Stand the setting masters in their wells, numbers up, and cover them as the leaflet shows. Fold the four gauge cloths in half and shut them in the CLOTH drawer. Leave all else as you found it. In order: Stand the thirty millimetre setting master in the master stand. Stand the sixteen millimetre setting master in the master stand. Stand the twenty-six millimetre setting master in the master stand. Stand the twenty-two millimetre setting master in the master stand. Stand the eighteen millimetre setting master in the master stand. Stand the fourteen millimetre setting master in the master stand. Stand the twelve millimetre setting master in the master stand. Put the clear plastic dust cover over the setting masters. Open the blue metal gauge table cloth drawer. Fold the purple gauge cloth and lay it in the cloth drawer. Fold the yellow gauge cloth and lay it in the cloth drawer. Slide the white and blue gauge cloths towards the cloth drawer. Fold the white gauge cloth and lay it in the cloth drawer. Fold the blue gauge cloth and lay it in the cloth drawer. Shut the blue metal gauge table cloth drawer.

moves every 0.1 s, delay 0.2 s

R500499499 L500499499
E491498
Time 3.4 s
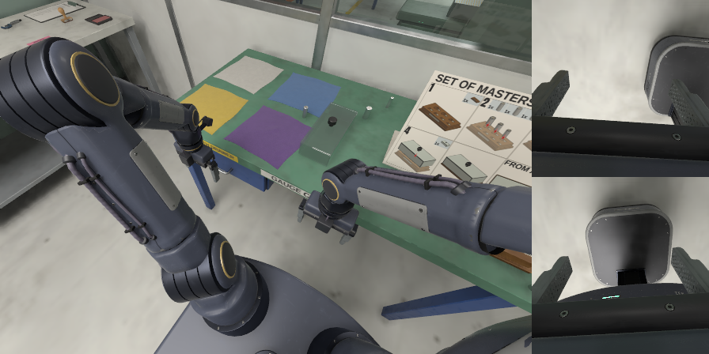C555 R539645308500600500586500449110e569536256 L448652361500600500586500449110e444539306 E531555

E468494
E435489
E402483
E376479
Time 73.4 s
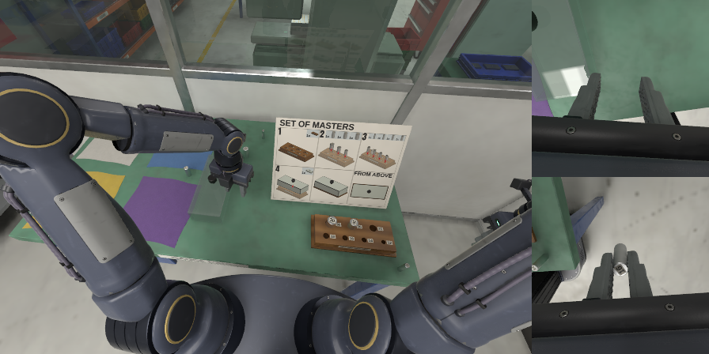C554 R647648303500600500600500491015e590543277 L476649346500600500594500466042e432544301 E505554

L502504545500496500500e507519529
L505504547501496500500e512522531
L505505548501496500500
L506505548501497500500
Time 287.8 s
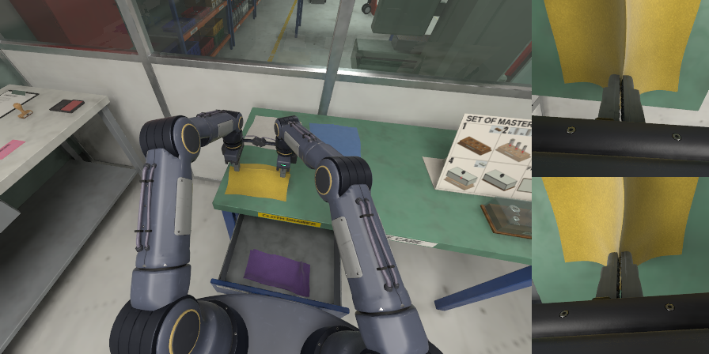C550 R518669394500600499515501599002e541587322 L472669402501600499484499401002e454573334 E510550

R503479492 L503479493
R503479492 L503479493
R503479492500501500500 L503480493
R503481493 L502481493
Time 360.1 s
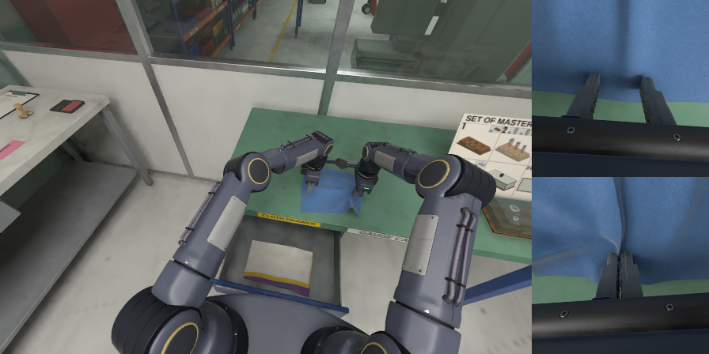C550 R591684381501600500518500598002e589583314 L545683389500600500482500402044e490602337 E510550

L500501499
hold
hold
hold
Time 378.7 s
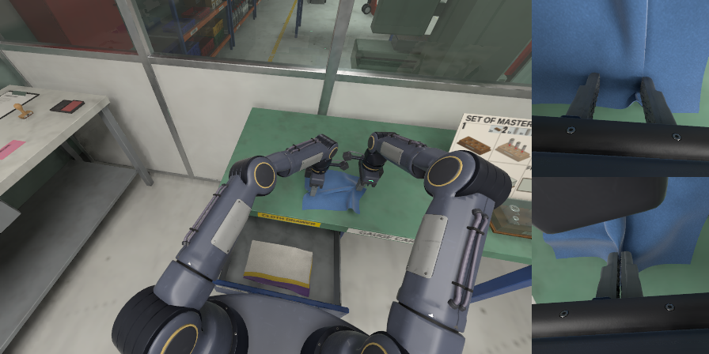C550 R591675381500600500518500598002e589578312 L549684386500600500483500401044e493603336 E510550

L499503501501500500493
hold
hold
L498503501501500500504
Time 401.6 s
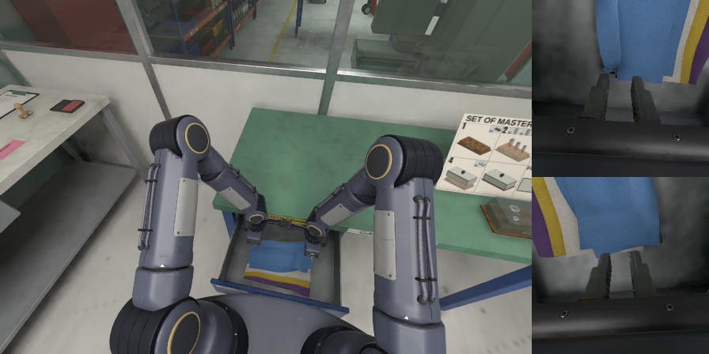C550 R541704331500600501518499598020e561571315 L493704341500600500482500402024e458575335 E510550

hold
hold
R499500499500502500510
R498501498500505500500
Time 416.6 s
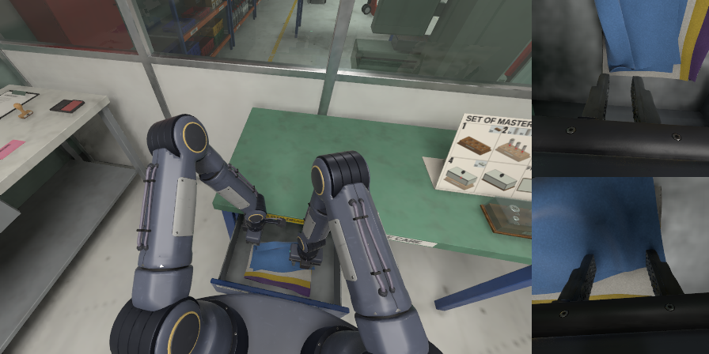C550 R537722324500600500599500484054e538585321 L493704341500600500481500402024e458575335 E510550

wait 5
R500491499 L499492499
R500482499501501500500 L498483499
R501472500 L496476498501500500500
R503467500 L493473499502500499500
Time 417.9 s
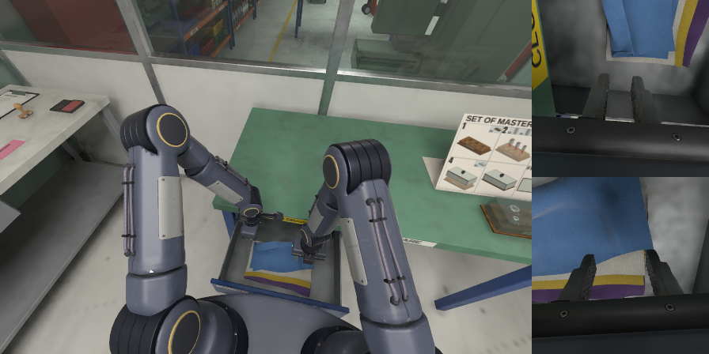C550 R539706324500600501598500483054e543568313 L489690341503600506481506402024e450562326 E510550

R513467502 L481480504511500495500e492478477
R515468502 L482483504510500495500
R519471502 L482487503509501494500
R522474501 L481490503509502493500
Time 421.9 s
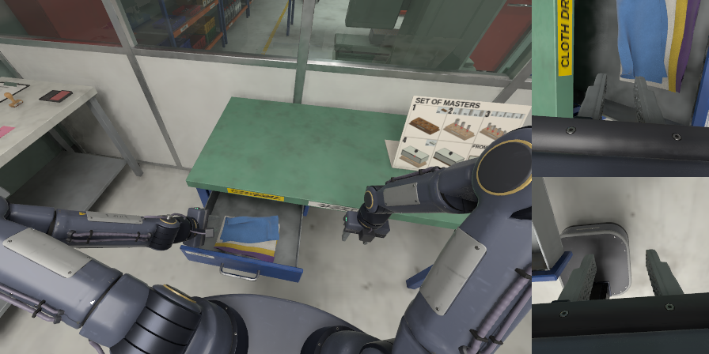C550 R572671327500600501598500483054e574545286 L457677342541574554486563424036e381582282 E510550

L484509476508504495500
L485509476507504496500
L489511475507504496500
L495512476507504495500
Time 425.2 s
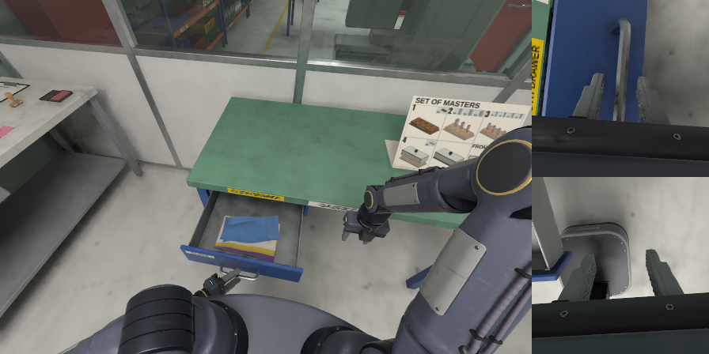C550 R572671327500600501598500483054e574545287 L477716314569534564493591459036e385653237 E510550

hold
L501499499500500500464
hold
hold
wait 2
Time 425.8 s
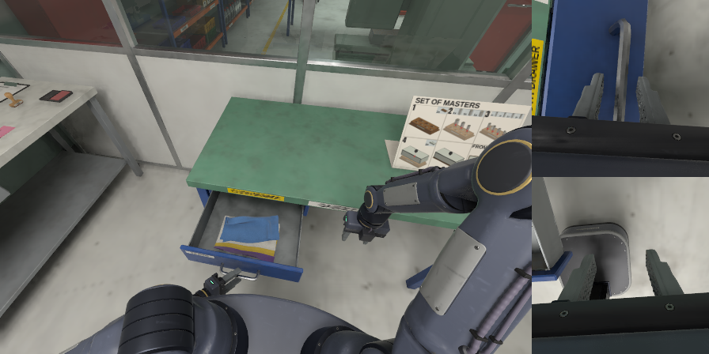C550 R572671327500600501598500483054e574545287 L477716314569534564493591459035e385653236 E510550

hold
hold
hold
hold
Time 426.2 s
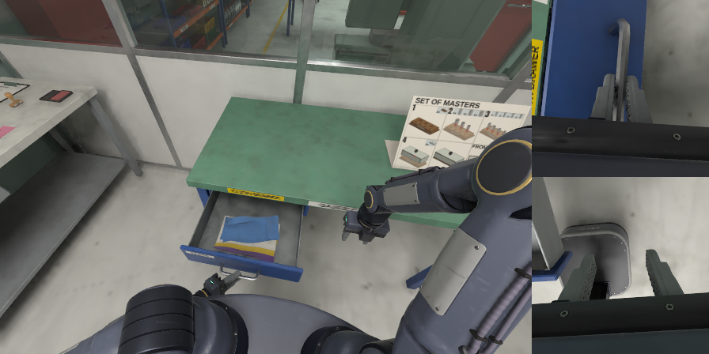C550 R572671327500600501598500483054e574545287 L477716313569535564492591459012e385653236 E510550

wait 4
L500498500
hold
hold
L501498503
L502498508
L503498514
L504498519
L504498521
L504498522
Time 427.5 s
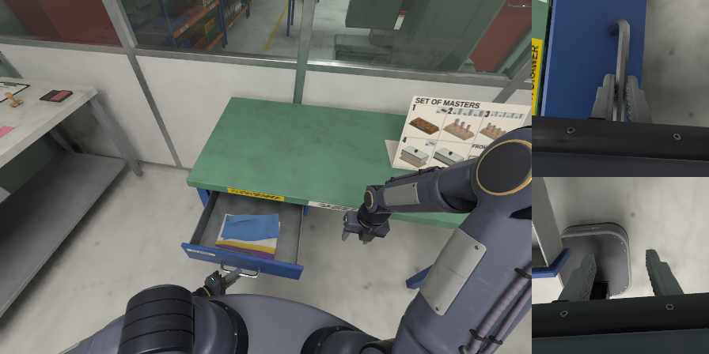C550 R572671327500600501598500483054e574545287 L478716319569535563492591458012e385656239 E510550

L505498522
L505498522
L504498521
L504498522
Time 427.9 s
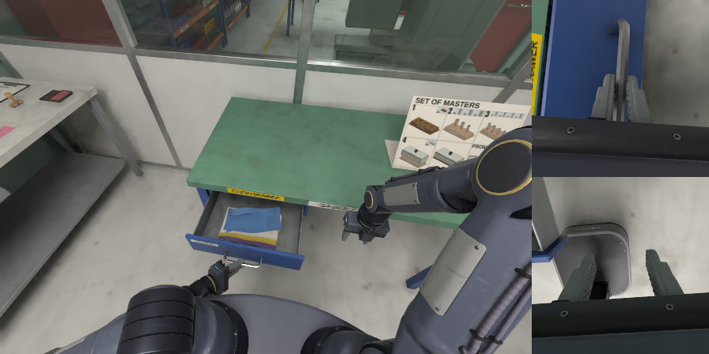C550 R572671327500600501598500483054e574545287 L480716327569535563492591458012e387661245 E510550

L504498522
L505498522
L504498521
L504498521
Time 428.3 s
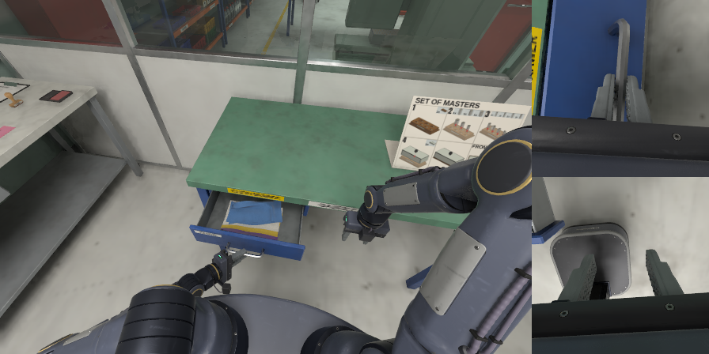C550 R572671327500600501598500483054e574545287 L482716338569535563492591458012e388665253 E510550

L504498521
L504498521
L504498521
L504498521
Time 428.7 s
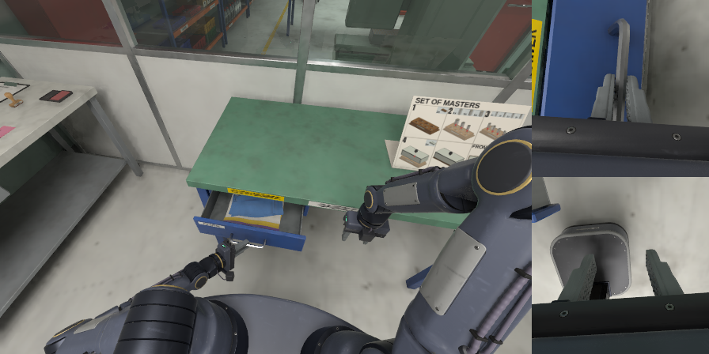C550 R572671327500600501598500483054e574545287 L484716346569535563492591458012e389668260 E510550

L504498521
L504498521
L504498521
L504499521
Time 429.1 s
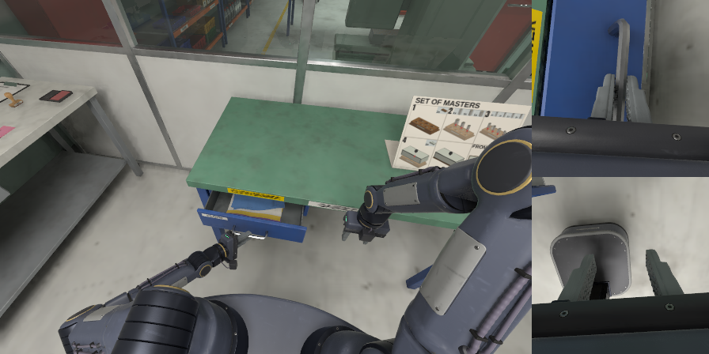C550 R572671327500600501598500483054e574545287 L486716356569535563492591458012e391669269 E510550

L504499520
L504499520
L505499522
L505499522
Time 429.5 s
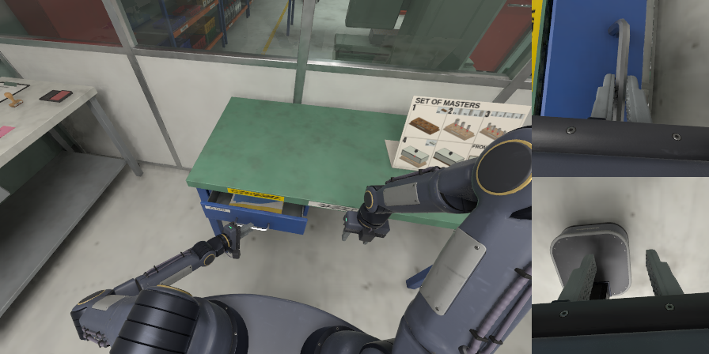C550 R572671327500600501598500483054e574545287 L487716365569535563492591459012e393669278 E510550

L504499520
L504499517
L503499515
L503499512
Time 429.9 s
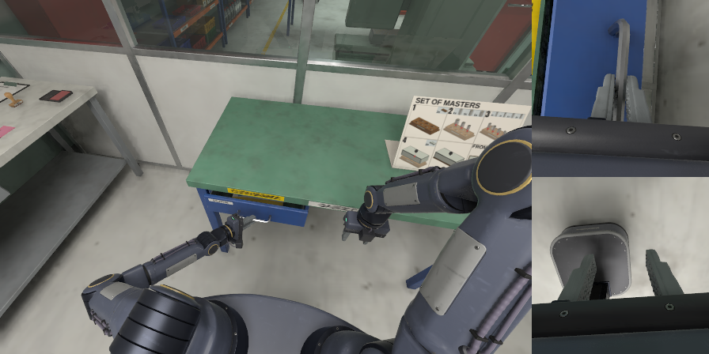C550 R572671327500600501598500483054e574545287 L489716374569535563492591459012e395667288 E510550

L502499507
hold
hold
hold
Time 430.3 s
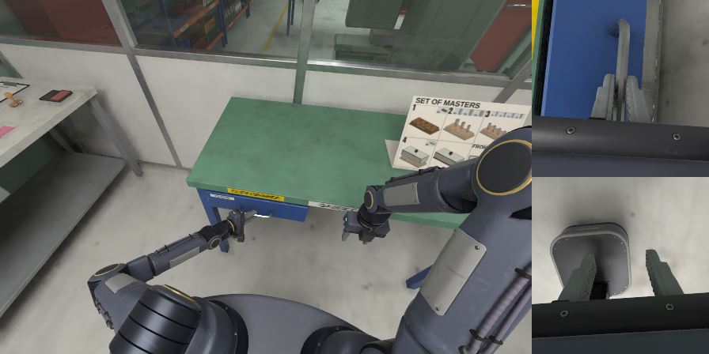C550 R572671327500600501598500483054e574545286 L490716378569535563492591459012e396666291 E510550

L500499500
L501499501
L501499503
L501499503
L501499503499499499500
L501499503
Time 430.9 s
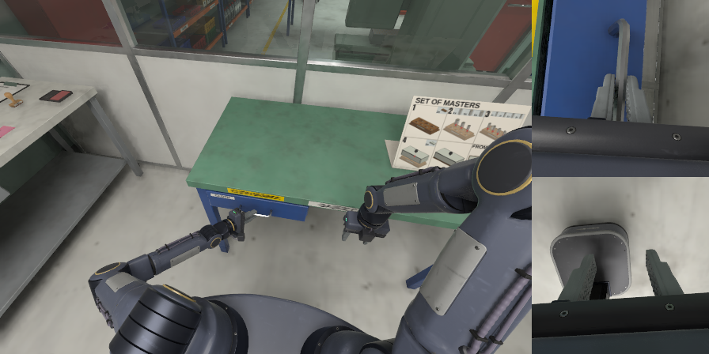C550 R572671327500600501598500483054e574545286 L490716379569535563492591459012e396666293 E510550

L501499503
L501499503
L501499503
L501499503
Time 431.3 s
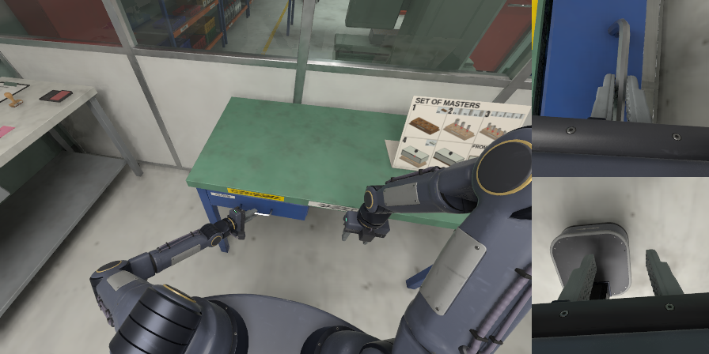C550 R572671327500600501598500483054e574545286 L490716380569535563492590458012e396666294 E510550

L501499503
L501499503
L501499503
L501499503
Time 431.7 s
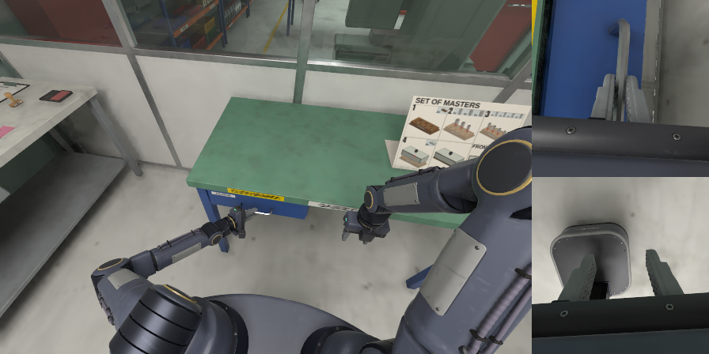C550 R572671327500600501598500483054e574545286 L490716381569535563492590458012e397665295 E510550

L501499503
L500499499500500500500
hold
hold
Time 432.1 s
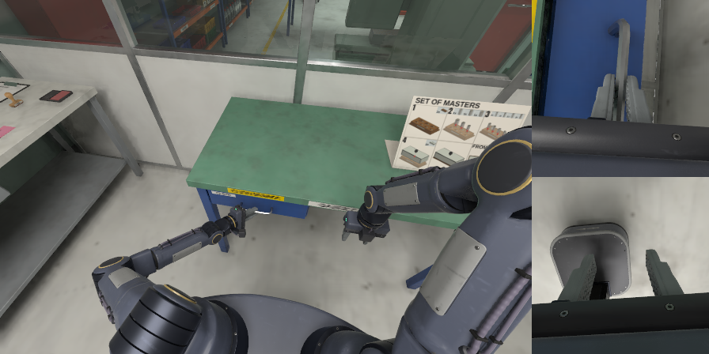C550 R572671327500600501598500483054e574545287 L490716382569535563492590458012e397665296 E510550

hold
hold
L501499500500499499500
L501499500500499499528
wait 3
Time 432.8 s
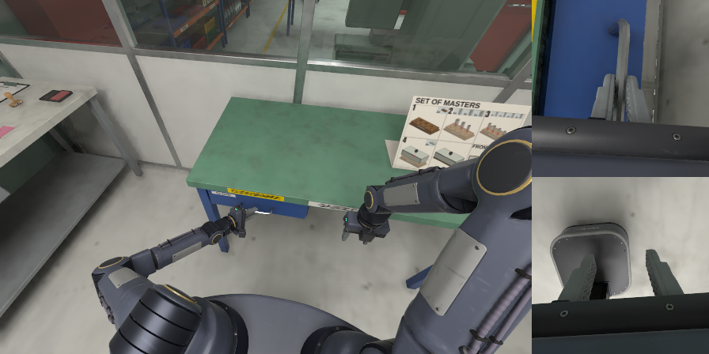C550 R572671327500600501598500483054e574545286 L490716381569535563492590458012e397665296 E510550

hold
hold
hold
L500499499
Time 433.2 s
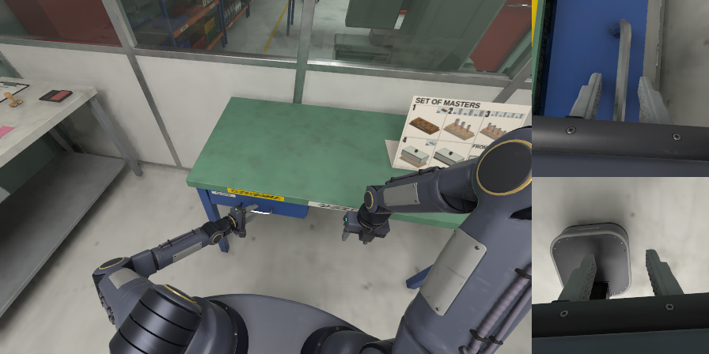C550 R572671327500600501598500483054e574545286 L491716382569535564493590458040e397666295 E510550

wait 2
R500499496 L496497495
R499500493 L490494490
R496501491 L485492485501500500500
R494502491 L483491482
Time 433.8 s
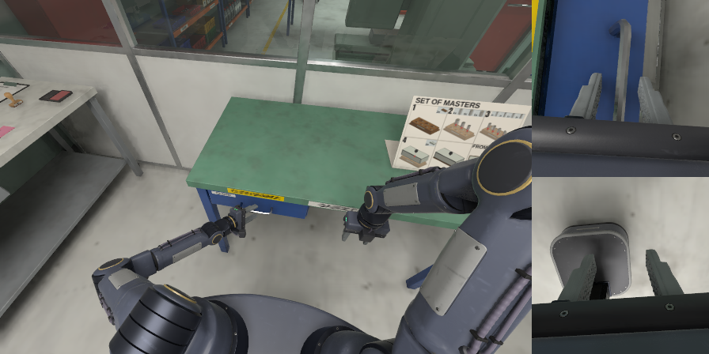C550 R572671325500600501598500483054e574544286 L488715380569535564493590458040e395665293 E510550

R493502491 L482490481
R493502491 L482490481
R493503491 L483491479
R493503490 L484492478
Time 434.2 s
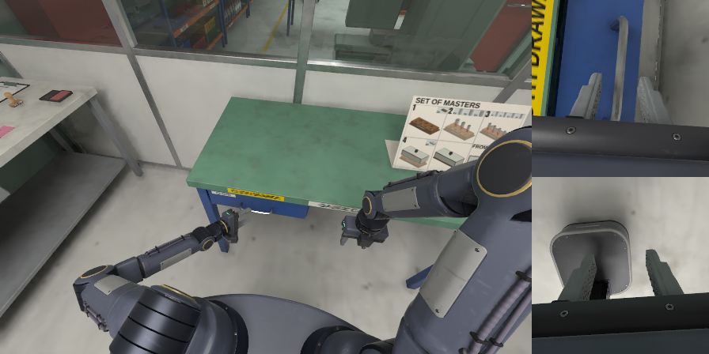C550 R570672322500600501598500483054e572544285 L482712373569534564493591458040e388659286 E510550

R492503490 L484491478
R492503491 L484492478
R493503492 L484492479
R493503491 L484492479
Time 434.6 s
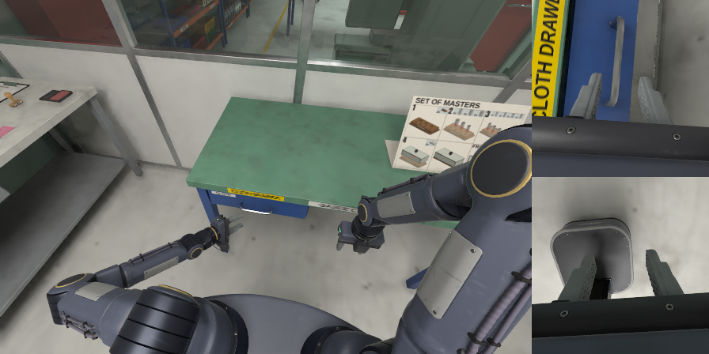C550 R566673319500600501598500483054e570543286 L474708364569534564493591458040e382652278 E510550

R493503490 L484491478
R493502491 L484492478
R493502492 L486493480
R494503493 L487493482
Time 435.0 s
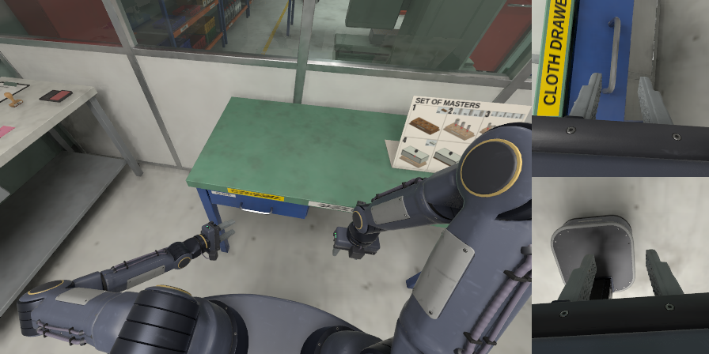C550 R563675315500600501598500483054e567543286 L467705355569535564493591458040e377642272 E510550

R496502494 L490494486
R497501495 L493496490
L497498494
hold
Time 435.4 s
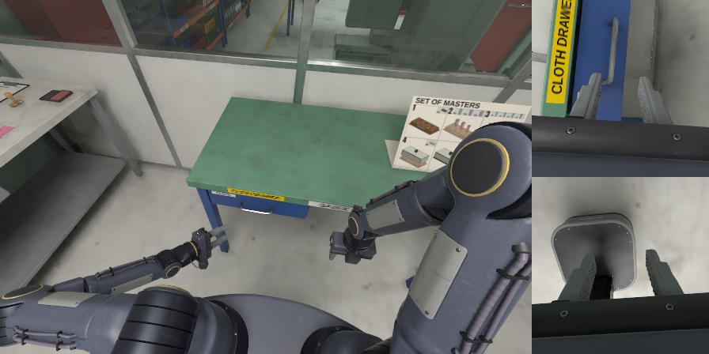C550 R560676313500600501598500483054e565543287 L461703348569535564493591458040e374635269 E510550

hold
hold
hold
L500499499
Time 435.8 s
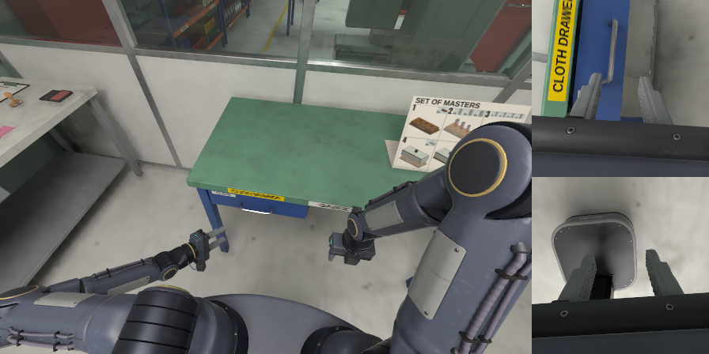C550 R560676312500600501598500483054e565543287 L461702347569534564493591458040e374634269 E510550

hold
hold
hold
hold
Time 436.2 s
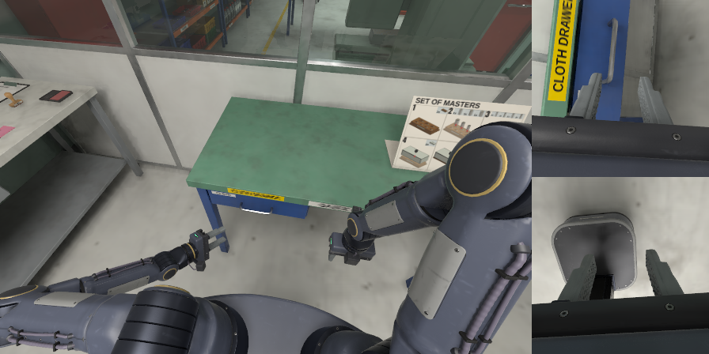C550 R560676312500600501598500483054e565543287 L461702347569534564493591458040e374634269 E510550

hold
hold
hold
hold
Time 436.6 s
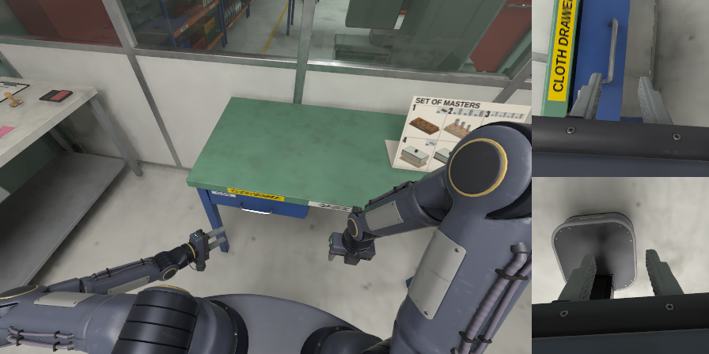C550 R560676313500600501598500483054e565543287 L461702347569534564493591458040e374634269 E510550

done
